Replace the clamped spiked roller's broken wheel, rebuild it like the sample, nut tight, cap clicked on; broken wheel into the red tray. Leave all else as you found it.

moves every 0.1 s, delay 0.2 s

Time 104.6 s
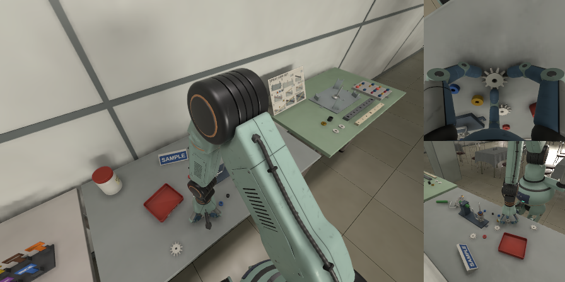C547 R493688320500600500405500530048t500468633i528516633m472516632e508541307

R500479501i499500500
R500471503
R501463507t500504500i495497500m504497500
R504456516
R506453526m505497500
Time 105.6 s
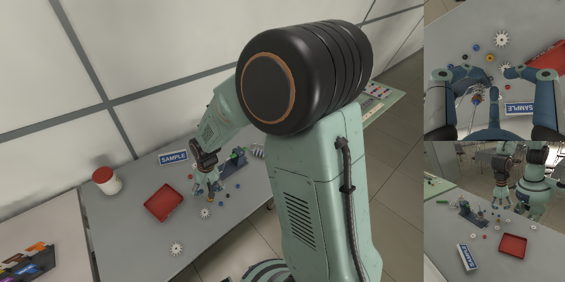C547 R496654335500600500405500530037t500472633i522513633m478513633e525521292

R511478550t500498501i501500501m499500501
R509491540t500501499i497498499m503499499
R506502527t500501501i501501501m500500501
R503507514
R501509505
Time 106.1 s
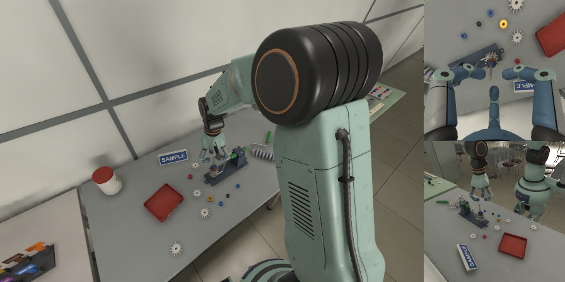C547 R502640360500600499405500530032t500475632i520511632m479512632e530524298

R500515501
R500523500
R500533500
R500539500
R500536499
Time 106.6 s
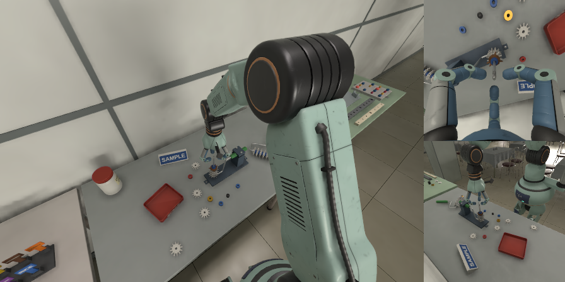C547 R503648364500600500405500530031t500476633i521512633m480512633e528528304

R500527499
R500517499
R500509500t500505500i496497500m504498500
R500504500
Rt500505500i496497500m505497500
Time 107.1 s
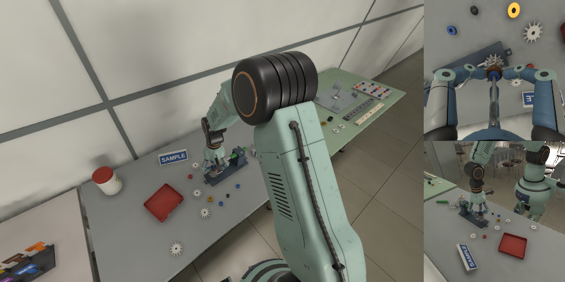C547 R503664364500600500405500530031t500476633i521512633m480512633e525536311

Rt500504500i495497500m505497500
Rt500503500i495498500m504497500
Rt500504499i499500499m500500499
Rt500500498i497498497m504498497
Rt500502497i493496495m507496495
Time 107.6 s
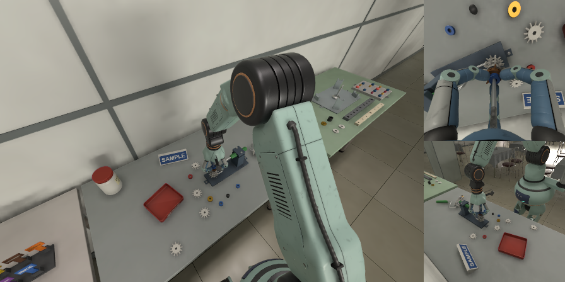C547 R503665364500600500405500530020t500483633i517509634m484509634e525536312

Rt500504497i490494494m510495494
Ri490494494m510495494
R501500500i490495493
hold
hold
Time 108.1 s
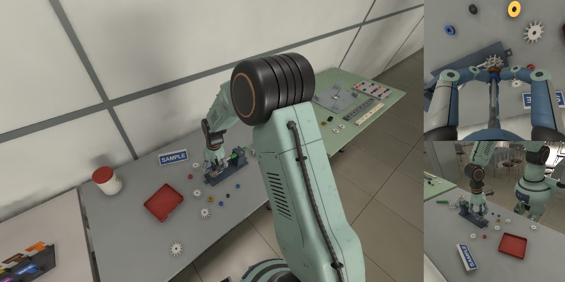C547 R503665364500600500405500530019t500484632i517509633m484508633e525536312

hold
hold
hold
Ri489495493
hold
hold
Rm511496493
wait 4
Rt500503499
hold
hold
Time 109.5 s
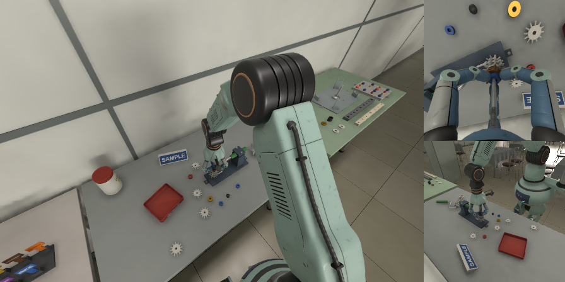C547 R503665364500600500405500530019t500484632i517509633m484509633e525536312

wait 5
Rm511497493
hold
hold
Ri488495492
hold
hold
hold
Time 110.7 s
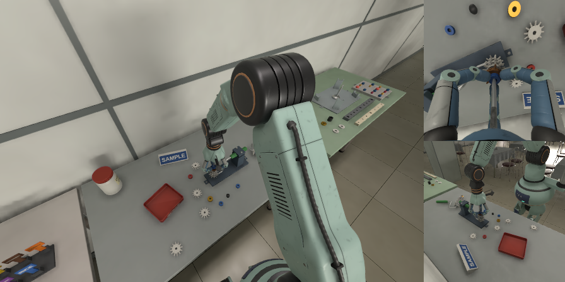C547 R503665364500600500405500530020t500484632i517509633m484509633e525536312

hold
hold
hold
Rt500502499
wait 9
Rt500501499i492497495m507498496
Rt500501500i499499499m501500499
Rt500498500i502501500m498501500
Rt500496500i504502500m496502500
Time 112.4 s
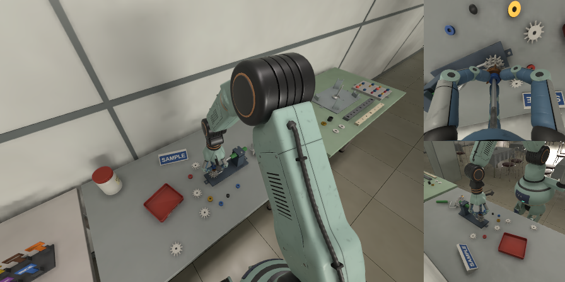C547 R503665364500600500405500530020t500484632i517509633m484509633e525536312

Rt500493500i505503500m494503500
Ri503502500m496502500
Ri501501499
hold
hold
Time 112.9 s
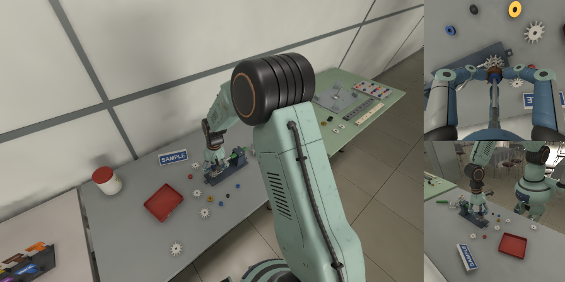C547 R503665364500600500405500530031t500477632i521512633m480512633e525536312

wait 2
R500499500t500506500i496498500m505497499
hold
Ri496498500m505497500
Rt500503500i496498500m504498500
Rt500503500i496498500m504498500
Rt500503500i496497500m504497500
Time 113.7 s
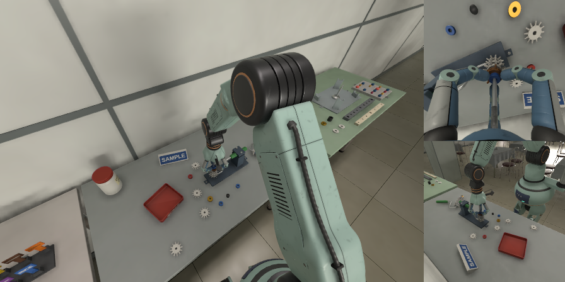C547 R503665364500600500405500530021t500482632i517510633m484509633e525536312

Rt500499500i500499500m502499500
Rt500501499i497498498m503498498
Rt500504497i494497495m506497495
Rt500506496i492496494m508496494
Rm507496495
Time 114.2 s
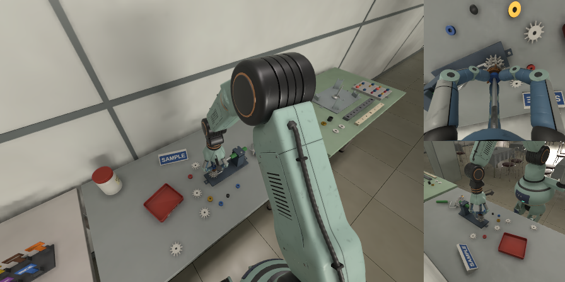C547 R503665364500600500405500530017t500483632i515508633m487507633e525536312

Ri493497496
hold
Rt500504498
hold
R500499500
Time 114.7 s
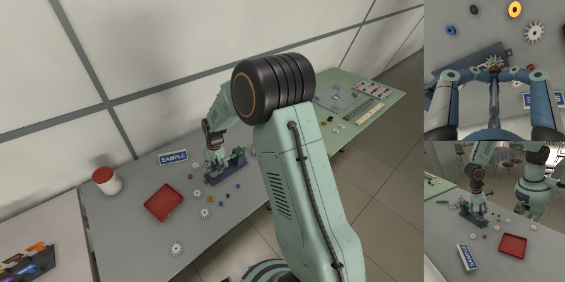C547 R503665364500600500405500530015t500485631i514508631m487507632e525536312

R500495500
R500490500
R500484500
R500478500
R500472500
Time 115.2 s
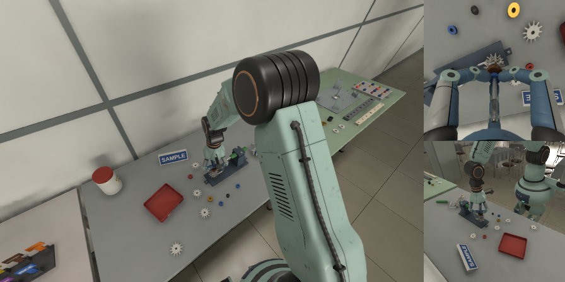C547 R503662364500600500405500530015t500484632i514508631m487507632e525535311

R500469500
R500467500
R500468499
R502476497
R506487493
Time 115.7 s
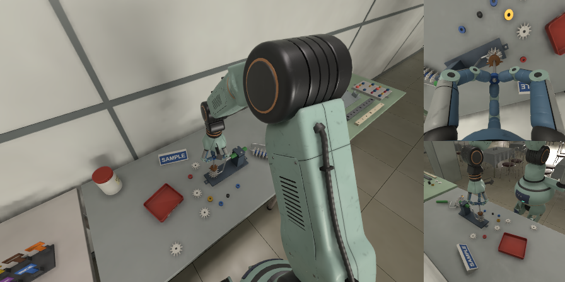C547 R503645364500600500405500530015t500484632i514508631m487507632e528528303

R516499483
R526508472i494496497
R531518466
R531526465
R529534467
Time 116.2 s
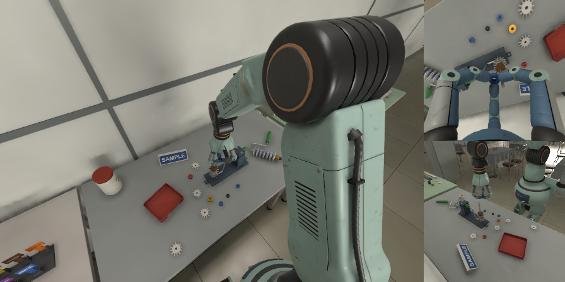C547 R512643355500600500405500530015t500484632i514508632m487507632e533522296

R526538471
R524543474
R520545479
R514545485
R510543489
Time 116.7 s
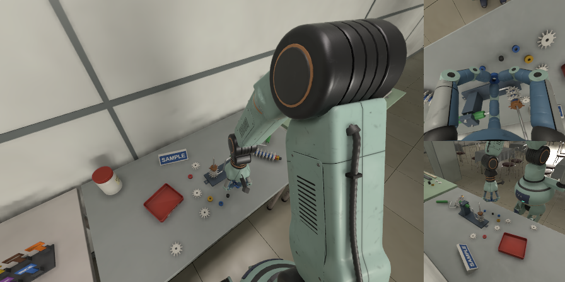C547 R526664339500600500405500530015t500484632i514508632m487507632e536523299

R506536493
R503529497
R501522499
R500518500
R499512500
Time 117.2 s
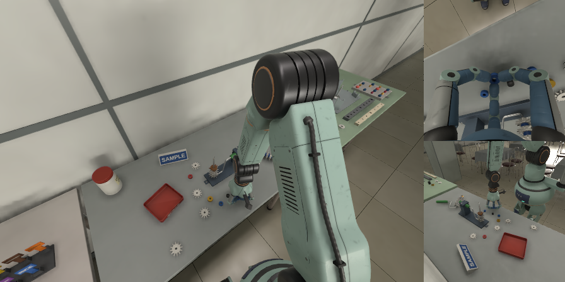C547 R530683334500600500405500530015t500484632i514508632m487507632e534535314

R500507500t500503498i495497497m505496496
R500503500t500501499i498499499m502499499
Rt500499500i501500500m499501500
Rt500497500i503502500m497502500
Rt500495500i504503500m496503500
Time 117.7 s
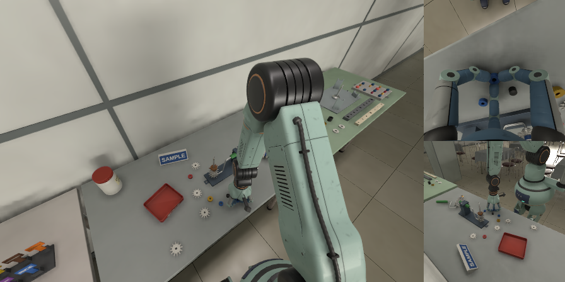C547 R530688334500600500405500530016t500484632i514508632m487507632e533540318

Rt500492501i506504500m493504500
Rt500495501
Ri502501501
Rm499501501
hold
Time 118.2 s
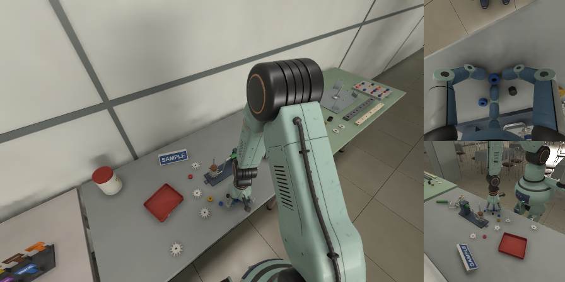C547 R530688334500600500405500530031t500476633i521512632m480512632e533540318

hold
R500497500
R500492500
R500485500
R500478500t500495500i505503500m495503500
R499471501t500492500i508505500m493504500
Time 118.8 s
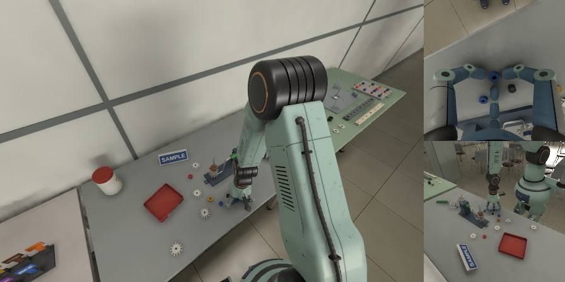C547 R530686334500600500405500530032t500476633i520512633m479512633e533539317

R497464504i507504500
R492457509m496502500
R486451515
R481452521
R477455526
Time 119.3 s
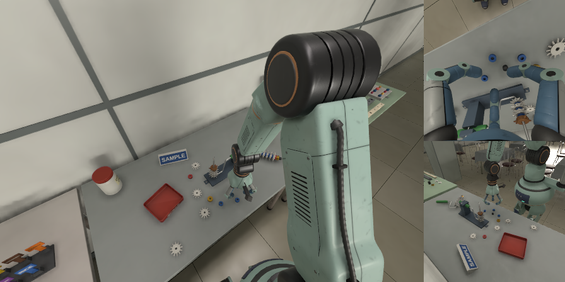C547 R527666337500600500405500530048t500468633i528516633m473516633e535526304

R473462530
R469466534
R468474536
R467480536
R473492529
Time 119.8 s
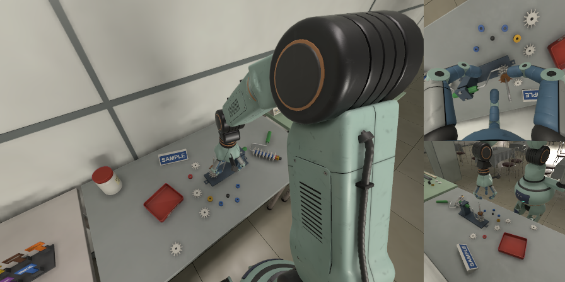C547 R514644353500600500405500530049t500468633i528516633m472516633e534520294

R482501520
R492506510
R497507504
R499512500
R500518500
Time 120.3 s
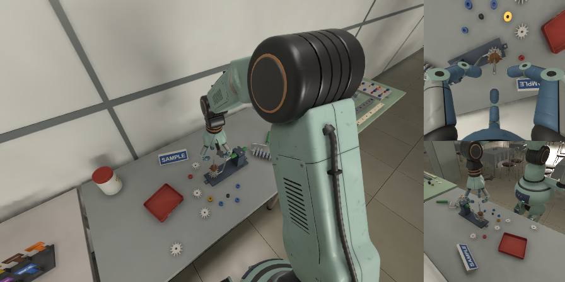C547 R503642364500600500405501530049t500468633i528516633m472516633e529526301

R500527500
R501532500
R500531500
R500524500
R500516499
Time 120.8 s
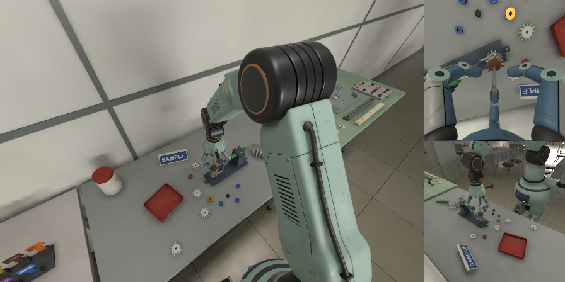C547 R503655364500600500405500530049t500468633i528516633m472516633e527530306

R501509499
hold
hold
hold
hold
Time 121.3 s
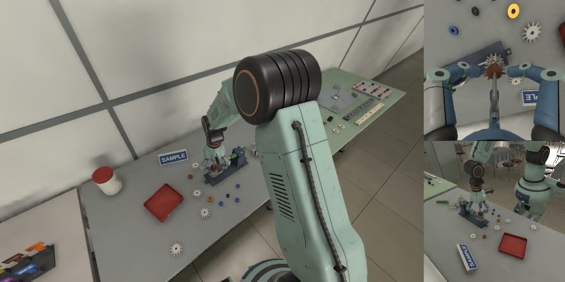C547 R503661364500600500405500530049t500468633i528516633m472516633e526534310

R499507500500495500500
R500514500500490500500
R500514500500490500500
R500510500500493500500
hold
R500501500
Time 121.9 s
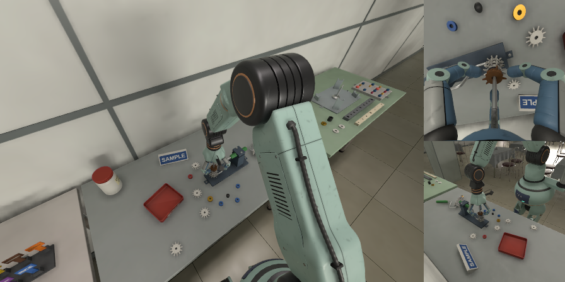C547 R503666364500600500402500520049t500468633i528516633m472516633e525537312

hold
Rt500505500i496498500m504497500
hold
Rm505497500
Rt500507500i495497500m505498500
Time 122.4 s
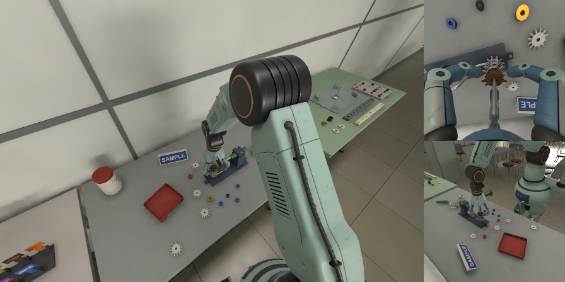C547 R503667364500600500401500517044t500470633i527515633m474515633e524537313

Ri495497500m505498500
Ri495497500m505497500
Rt500503500i495497500m505497500
Rt500498500i495497500m505497500
Ri498499500m502499500
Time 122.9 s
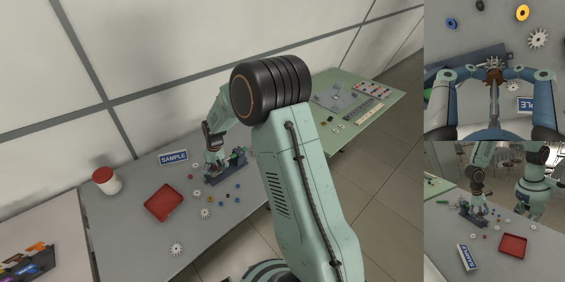C547 R503667364500600500401500517029t500478633i520512633m481511633e524537313

Rt500501498i497498497m503498497
Rt500505497i494497495m506497495
Rt500506497i491496494m509496494
hold
Ri492496496m508496496
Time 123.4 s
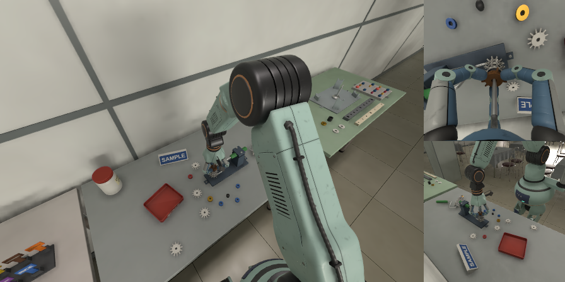C547 R503667364500600500401500517025t500478632i518510632m483509632e524537313

hold
hold
R500495500
R500489500
R500481500
R500475500
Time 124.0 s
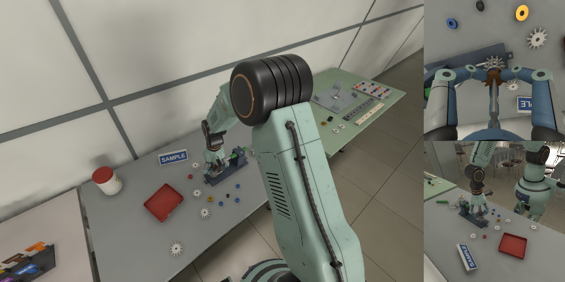C547 R503665364500600500401500517025t500478632i518510632m483509632e525537312

R500470500
R500465500
R500462500
R499465500
R496475498500503500500
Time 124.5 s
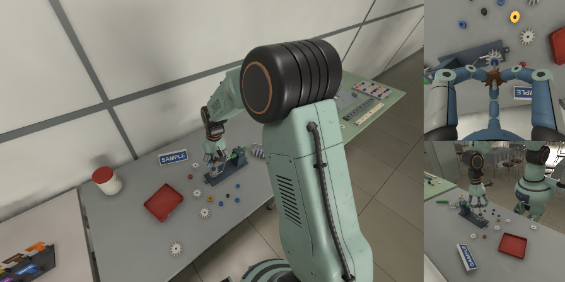C547 R503650364500600500401500517025t500478632i518510632m483509632e527529305

R489488495500506500500
R473500486500508500500
R457509477500510500500
R450516473500510500500
R449521472500510500500
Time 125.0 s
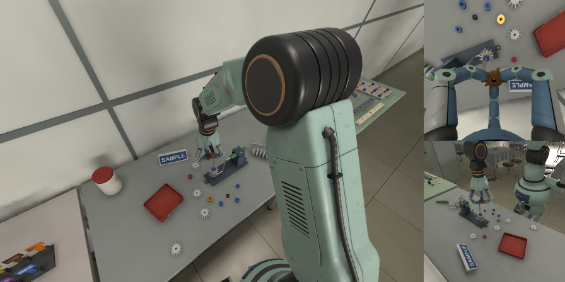C547 R495642359500600500404500527025t500478632i518510632m483509632e527525299

R449525472500510500500
R450527473500510500500
R451529474500510501500i492497496m508497496
R452532474500510501500
R457534477500509501500
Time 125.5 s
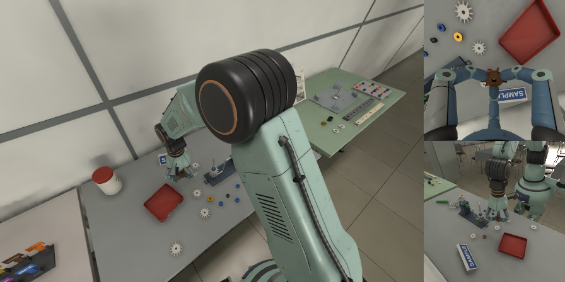C547 R467654344501600500410501544025t500478632i518510632m483509632e512531299

R462535479500509501500
R472532485500507501500
R482527490500506501500
R491519495500504501500
R497510498500502501500
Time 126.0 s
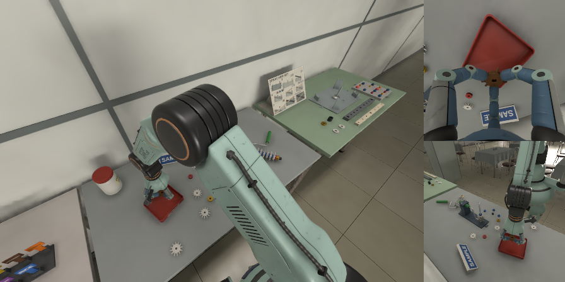C547 R447672333501600500419501558025t500478631i517510632m483509632e495544299

hold
Rm509498495
hold
hold
R500507500
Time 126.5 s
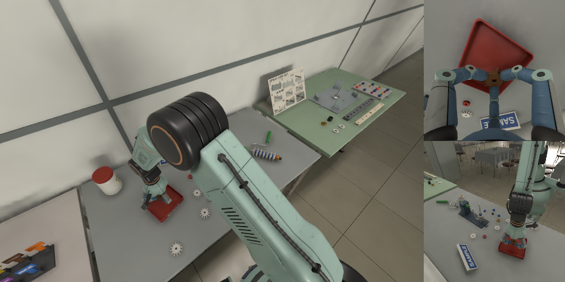C547 R446676332500600500420500560025t500479631i518510632m483510632e492548300

R500514500500501500500
R500521500
R499524499
R499519499
R500509499500500500500t500503499i494497497m506497497
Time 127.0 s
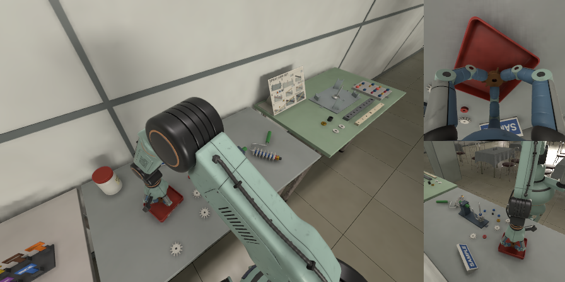C547 R446683332500600500421500561025t500479631i518510632m483510632e490551302

R500503500t500501499i498499499m502499499
Rt500499500i501501500m499501500
Rt500497500i503502500m497502500
Rt500496500i503502500m497502500
hold
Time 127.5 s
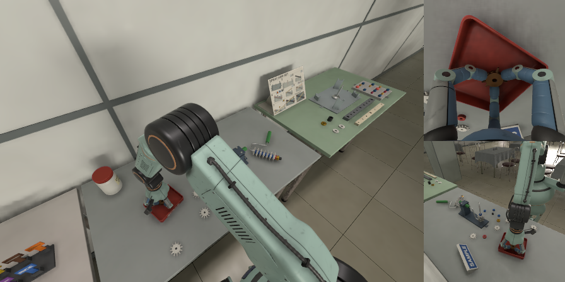C547 R445687332500600500421500561027t500478632i519511633m482510633e489555303

Ri502501500m497502500
Rt500499501
Ri501501500m498501500
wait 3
R500495500
R500488500
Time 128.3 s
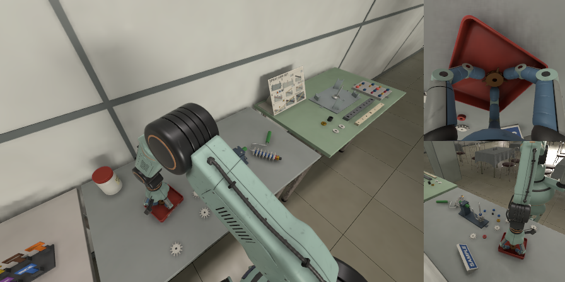C547 R445687332500600500421500561036t500473633i523513633m478513633e489555303

R500477500
R501471499t500495500i505503500m495503500
R503476494500497500500t500494500m494503500
R506485487500494500500
R513491471500492499500i502501500
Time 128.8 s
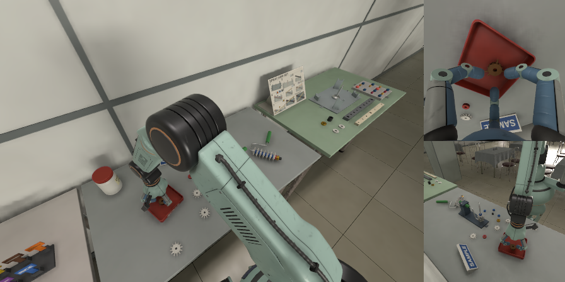C547 R446677332500600500421500561041t500471633i525514633m475514633e491549301

R521493457500491499500
R525496449499491500500
R526501446499491500500
R525506447500491500500
R524510451500491499500
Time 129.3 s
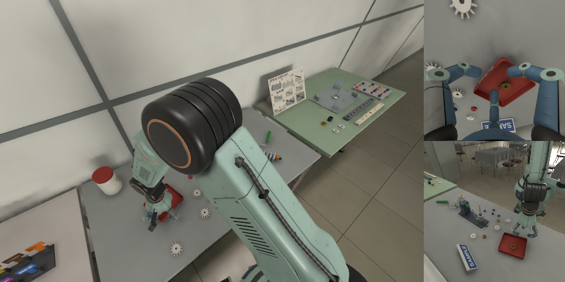C547 R455673312500600500412500547048t500468633i528516633m472516633e496537292

R521515457499492499500
R516519467499493500500
R510518480499494500500
R504514491499495500500
R501508497
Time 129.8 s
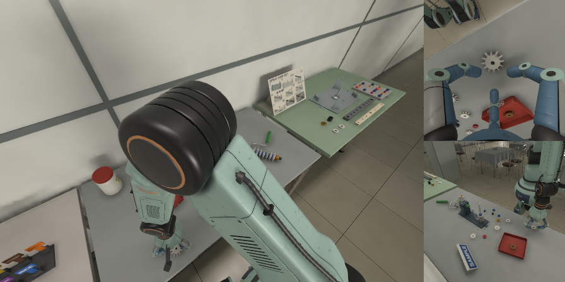C547 R466680289500600500406500533049t500468633i528516633m472516633e493534284

R501503499
R501501500
hold
hold
R501501498500506500500
R502502496501513500500
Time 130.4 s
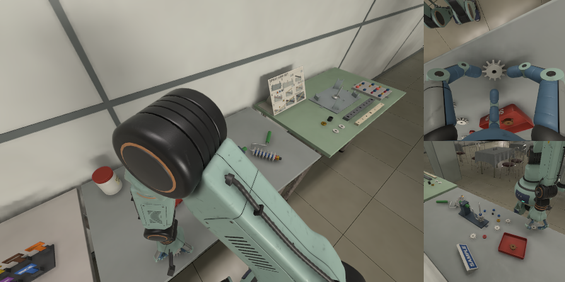C547 R467683287500600500405500531049t500468633i528516633m472516633e491537284

R502503496501513500500
R501503498500510500500
R500506499
R500509499
R500508500500500500500
